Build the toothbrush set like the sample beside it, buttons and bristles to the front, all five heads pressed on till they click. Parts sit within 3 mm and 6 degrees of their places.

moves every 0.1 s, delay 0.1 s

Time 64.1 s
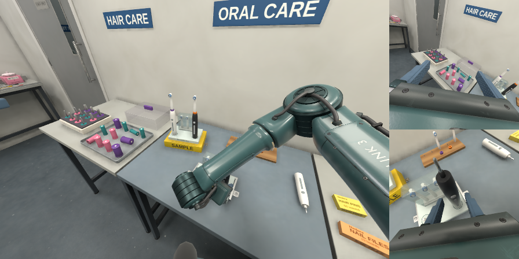C534 R524601322552565555573499432050e557527311 L378530319483520597598496518110e381586233 E497534

R491469491493491494500e486459490
R497471497490489492500e493455487
R500473500489487491500e502465488
R500473500489487491500e508475490
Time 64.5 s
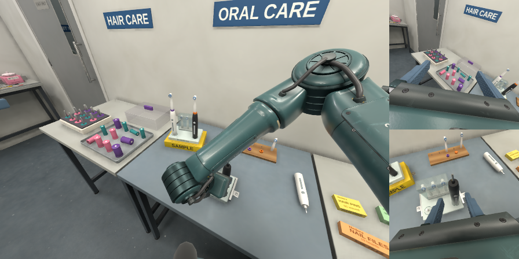C534 R522590320551566555581485443050e553514308 L378530319483520597598495518110e381586233 E497534

R500473500490487491500
R500473500490487491500
R501474500490487491500e508473486
R503476501490487492500e508472484
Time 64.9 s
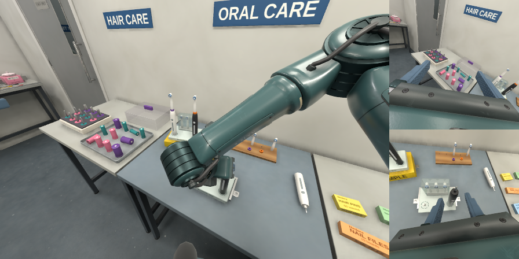C534 R522578320549568554587467463050e558504304 L378530319483520597598496518110e381586233 E497534

R506481501490486492500e513481488
R510487502490486491500
R515493502491486491500
R518496502491486492500
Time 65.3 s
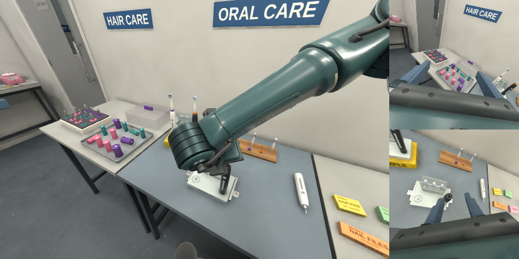C534 R526571321546571554587451491050e565495298 L378530319483520597598496518110e382586233 E497534

R520499503491486492500
R520500503491486491500
R520500503491486491500
R521500503491486491500
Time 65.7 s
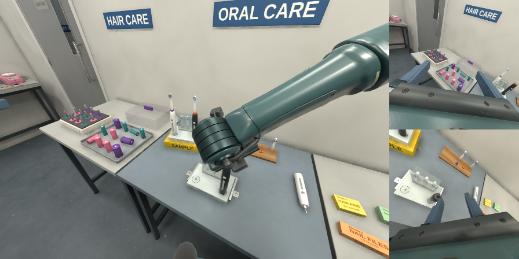C534 R534570322543572554579441516050e576495296 L378530319483520597598495518110e382586233 E497534

R521501503491486492500
R520501502491485492500e529507492
R520500502491485491500
R521500503491486491500
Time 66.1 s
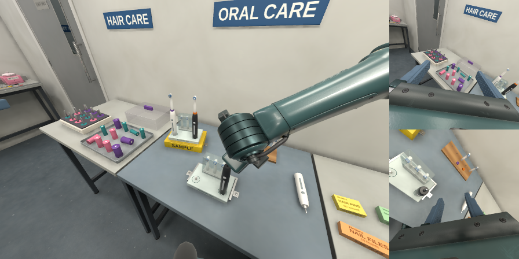C534 R543571323540574553565436540050e588497292 L378530319483520597598495518110e381586233 E497534

R521500503492485492500
R520500502492485492500
R520500503492485491500
R520500503492485491500
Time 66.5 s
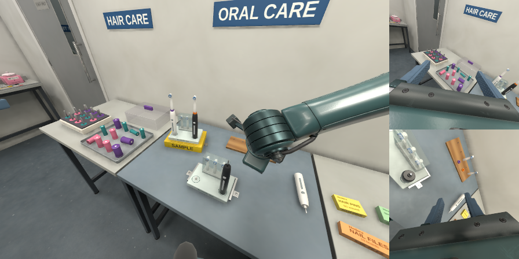C534 R551571324538576553549435558050e597498288 L378530319483520597598496518110e381586233 E497534

R521500503492485492500
R521500502492485492500e526512483
R520500503492485492500e526518484
R520501503492485491500e525518484
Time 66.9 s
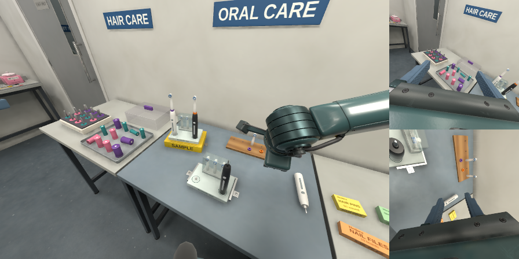C534 R561571326535578552523439576050e611504279 L378530319483520597598496518110e381586233 E497534

R520500503493484491500e524522484
R521500502493484492500e522521482
R521500503493485492500e521520481
R521500503493485492500e518519481
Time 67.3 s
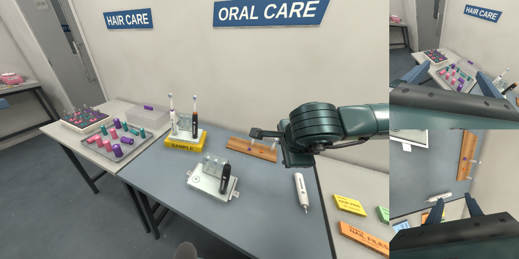C534 R570571327532579552497446584050e620513271 L378530319483520597598496518110e381586233 E497534

R520500503493484492500e518523481
R520500503493484492500e516522481
R521501503494484491500
R521501503494484491500
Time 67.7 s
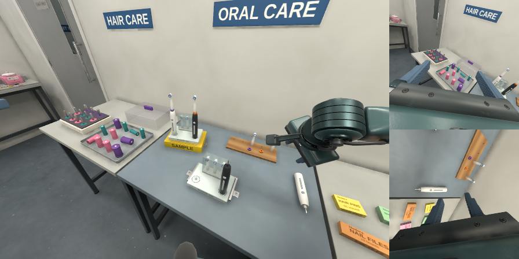C534 R579571328530581551471457585050e627522263 L378530319483520597598496518110e381586233 E497534

R520504502494484492500
R520508503493484492500
R520515503494484492500
R520522503494484492500
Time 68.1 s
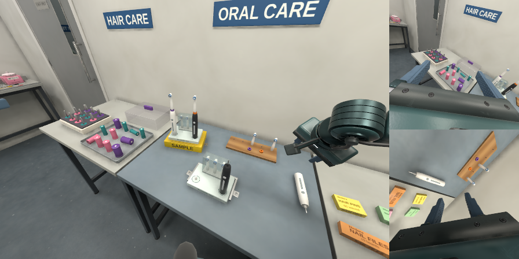C534 R588575329527582551447469579050e631529255 L378530319483520597598495518110e381586233 E497534

R521528502494483492500
R520532503494483492500
R520534503495484492500
R520533503495484492500
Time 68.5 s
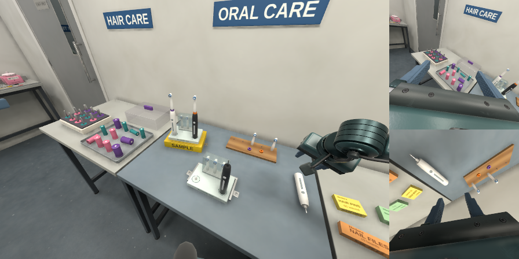C534 R596588331524583550426483565050e634537248 L378530319483520597598495518110e381586233 E497534

R521533502495483492500
R520533502495483493500
R518533502495485493500
R516532502496487494500
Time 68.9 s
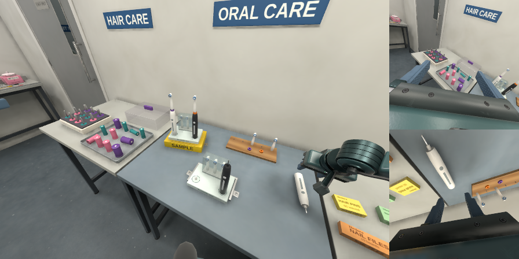C534 R604600332522584549413494548050e634540244 L378530319483520597598496518110e381586233 E497534

R510527502497492496500
R504520500499497499500
R500511500500499500500
hold
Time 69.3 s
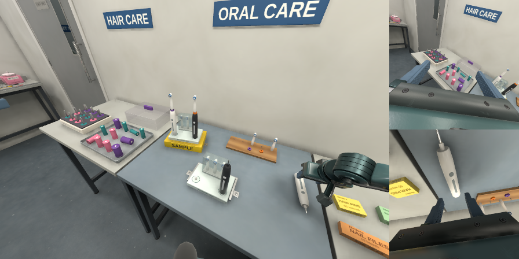C534 R608611332521585549408500539050e634540245 L378530319483520597598496518110e381586233 E497534

hold
hold
R498508499500501500500
R497516499
R498524500
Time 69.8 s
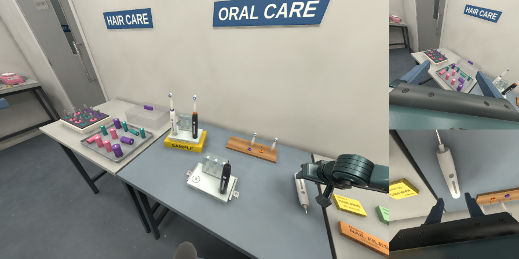C534 R607614332521585549408500540050e634540247 L378530319483520597598496518110e381586233 E497534

R499527500e498502513 Le500500500
R499523500e498504511
R499517499e497503507
R499507500e499501504
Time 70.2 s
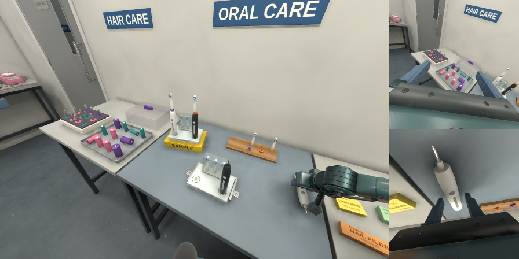C534 R607623332521585549408500540050e633540252 L378530319483520597598496518110e381586233 E497534

Re500500501
hold
R500500500
R500500500500500500460
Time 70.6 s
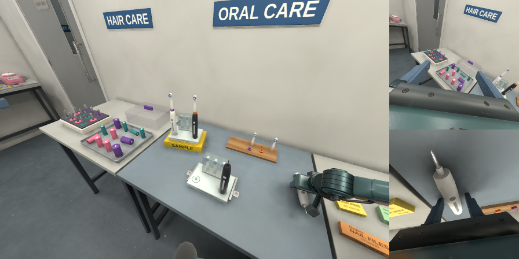C534 R607625332521585549408500540050e633540252 L378530319483520597598496518110e381586233 E497534

R500500500500500500460
R500500500500500500460
R500500500500500500464
hold
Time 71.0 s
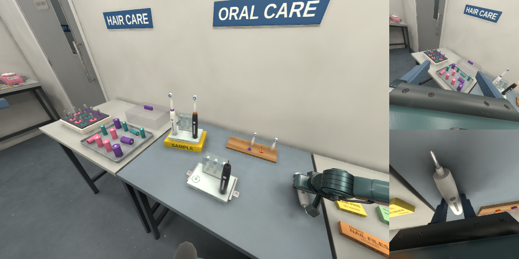C534 R607625332521585549408500540028e633540252 L378530319483520597598496518110e381586233 E497534

hold
R500499500
R500491500
R500480501500501501500
R497470501501504502500
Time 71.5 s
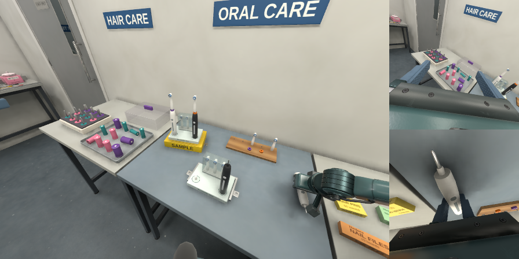C534 R607622332521585549408500540027e633540250 L378530319483520597598496518110e381586233 E497534

R493463501503507503500
R488463501504511504500
R485465501505515506500
R483467502506517507500
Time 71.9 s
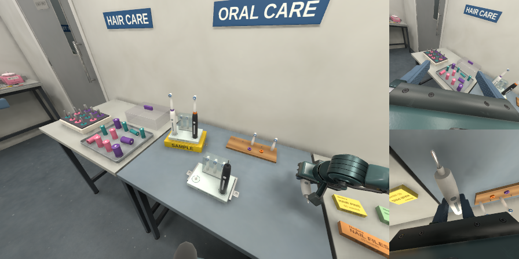C534 R603607332523584549414493551027e634540248 L378530319483520597598496518110e381586233 E497534

R484467502506517507500
R483468502506516507500
R483468502507516508500
R483468501507516508500
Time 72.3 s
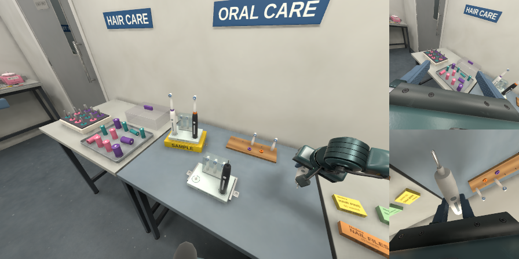C534 R596593333526582551431479569027e633537252 L378530319483520597598496518110e381586233 E497534

R484467501507516507500
R484467502507516507500
R483467502507516508500
R483468501507516508500
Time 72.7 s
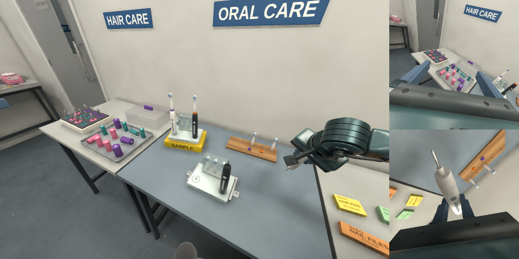C534 R589579333530580553453464581027e631533259 L378530319483520597598496518110e381586233 E497534

R483469501508515508500
R482474502508515508500
R480479502508516508500
R478487502508516508500
